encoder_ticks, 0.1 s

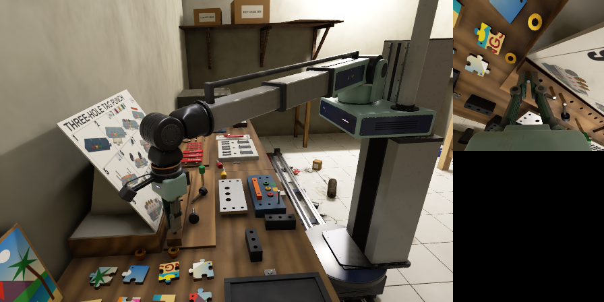R joints -39 87 221 228 0 -87 -2, 760 566 59, 0 0 -100, 64 -76 0, 6. Torso joints 687. Base. Camera 648 1079 443, -3 -93 -37, -100 5 -3
1609,3036,221,228,2048,1063,2031,6,687,0,0,2048

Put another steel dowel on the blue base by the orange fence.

1609,3042,221,228,2048,1057,2030,0,687,0,0,2048
